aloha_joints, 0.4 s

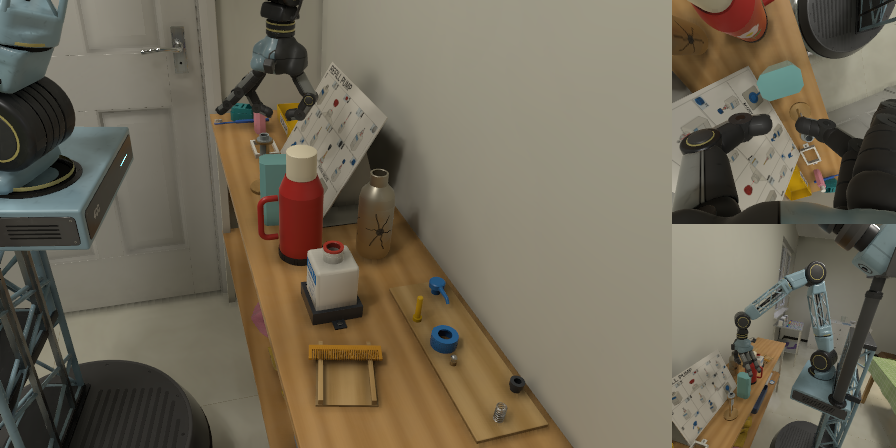R joints 14 17 49 122 -16 49 -119, 496 242 249, -3 0 -100, -96 29 3, 28, tips 0 -27 158, 30 122 159, 0 24 160, -30 124 157. Torso joints 495. Base. Camera 500 -932 714, 10 84 -53, 100 -9 4
[0.243, 0.292, 0.849, 2.132, -0.271, 0.859, -2.076, 0.18, 0.000, -0.027, 0.158, 0.030, 0.122, 0.159, 0.000, 0.024, 0.160, -0.030, 0.124, 0.157, 0.495, 0.000, 0.000, 0.000]

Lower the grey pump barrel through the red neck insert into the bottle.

[-0.002, 0.417, 0.795, 2.094, -0.374, 0.803, -1.789, 0.18, 0.000, -0.028, 0.159, 0.030, 0.125, 0.156, 0.000, 0.024, 0.160, -0.030, 0.125, 0.157, 0.495, 0.000, 0.000, 0.000]
